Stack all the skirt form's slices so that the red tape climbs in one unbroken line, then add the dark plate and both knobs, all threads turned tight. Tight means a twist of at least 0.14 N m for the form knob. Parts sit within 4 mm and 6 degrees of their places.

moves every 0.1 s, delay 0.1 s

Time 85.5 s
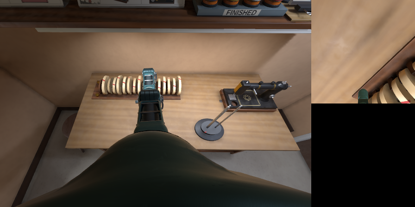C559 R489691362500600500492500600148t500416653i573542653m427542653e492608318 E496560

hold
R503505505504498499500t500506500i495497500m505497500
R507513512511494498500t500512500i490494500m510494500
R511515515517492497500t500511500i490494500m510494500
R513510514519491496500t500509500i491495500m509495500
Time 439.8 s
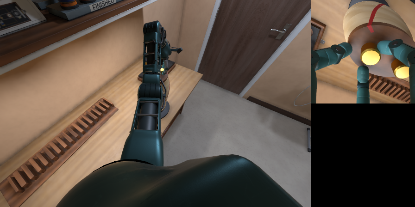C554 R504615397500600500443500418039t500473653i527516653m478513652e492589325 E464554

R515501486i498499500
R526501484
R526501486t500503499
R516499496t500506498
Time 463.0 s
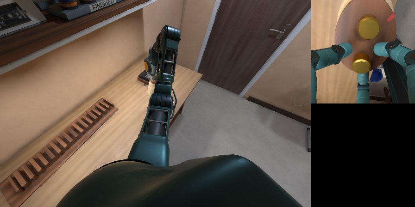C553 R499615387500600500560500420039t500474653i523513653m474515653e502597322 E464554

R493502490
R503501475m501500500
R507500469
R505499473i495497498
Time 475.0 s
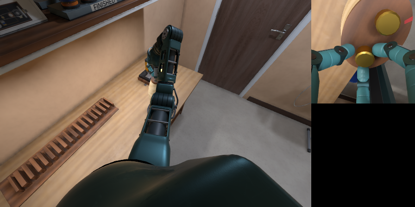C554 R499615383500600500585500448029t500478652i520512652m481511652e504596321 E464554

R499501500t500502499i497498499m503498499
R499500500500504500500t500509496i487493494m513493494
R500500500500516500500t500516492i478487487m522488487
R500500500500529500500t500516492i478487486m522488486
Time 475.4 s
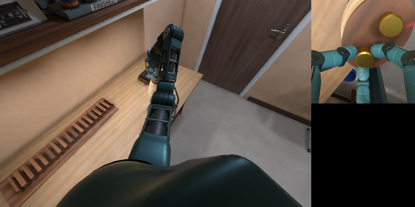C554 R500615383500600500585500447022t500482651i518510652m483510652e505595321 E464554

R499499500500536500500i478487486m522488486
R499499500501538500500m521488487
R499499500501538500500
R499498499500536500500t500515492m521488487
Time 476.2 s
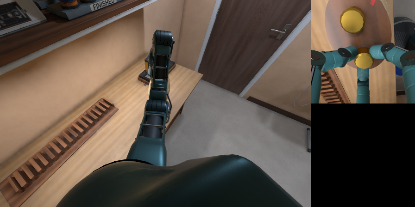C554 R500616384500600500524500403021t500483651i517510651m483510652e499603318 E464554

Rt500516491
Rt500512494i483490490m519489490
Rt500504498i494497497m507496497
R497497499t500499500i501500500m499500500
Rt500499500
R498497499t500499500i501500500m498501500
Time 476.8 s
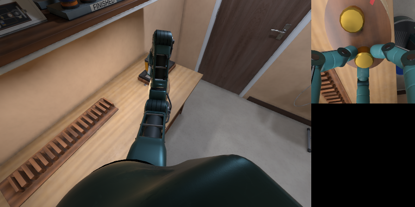C554 R500615384500600500523500403023t500482651i518511652m482510652e499603318 E464554

Rt500498500m498501500
R499498499t500494500i503502499m495503500
R500497499t500487500i509505499m491505500
R500495500500499499500i510506499m492505500
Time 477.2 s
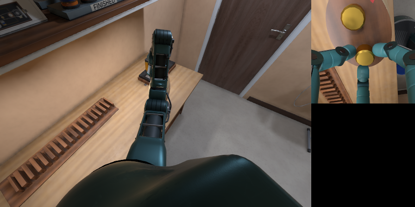C554 R499615384500600500522500403029t500479652i521512652m480512652e499602318 E464554

R501488500500495499500t500492501i507504501
R506480499500491500500i502501501
R524476495500496500500
R544480490500505500500
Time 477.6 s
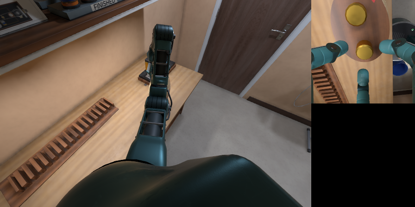C554 R500610383500600500529500404050t500467652i530517652m472516652e500599320 E464554

R561493487500511500500
R571505485499515501500
R572510483499516501500
R568509482500515500500
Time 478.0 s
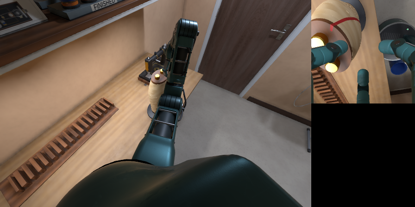C554 R524606379500600500516500401050t500467653i529517653m472516652e514597318 E464554

R554507484500512499500
R538504487500509499500
R520501492
hold
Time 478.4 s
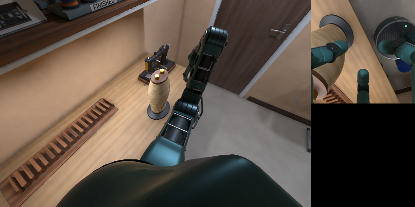C554 R547609372499600500498500400050t500467653i529517653m472516652e526598313 E464554

hold
hold
hold
hold
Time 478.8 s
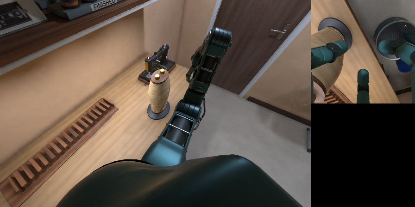C554 R549609371500600500497500400050t500467653i529517653m472516652e527598312 E464554

hold
R500499499
hold
hold
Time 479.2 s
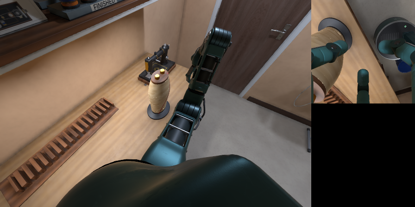C554 R549609371500600500497500400050t500467653i529517653m472516652e527598312 E464554

hold
hold
hold
hold
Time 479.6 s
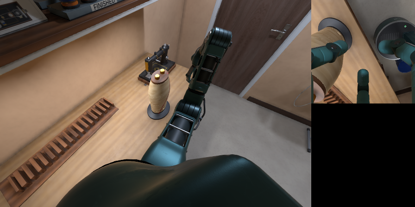C554 R549609371500600500497500400050t500467653i529517653m472516652e527598312 E464554

hold
hold
hold
hold
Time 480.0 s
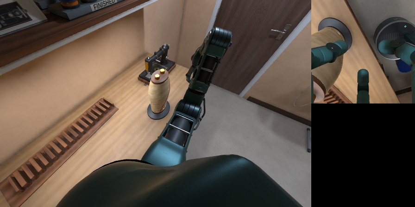C554 R549609371500600500497500400050t500467653i529517653m472516652e527598312 E464554

done
